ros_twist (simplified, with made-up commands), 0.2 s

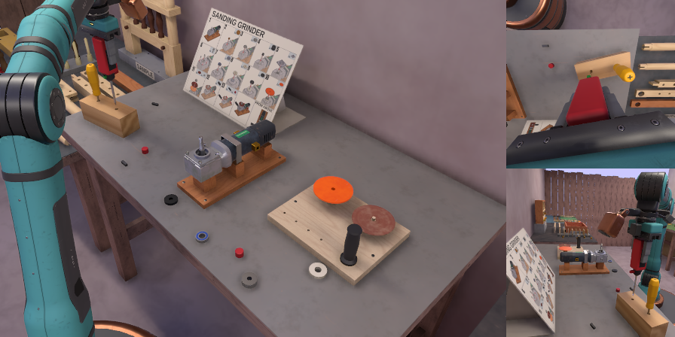R 169 731 242, 0 0 -100, -69 73 0, 42. Base. Camera 341 -538 810, 16 76 -63, 98 -20 0

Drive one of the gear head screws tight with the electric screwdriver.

twist: {linear: {x: 0.078, y: -0.105, z: 0.078}, angular: {x: 0.00, y: 0.00, z: 0.00}}
gripper: {position: 0.031}
cmd_vel: {linear: {x: 0.000, y: 0.000}, angular: {z: 0.00}}
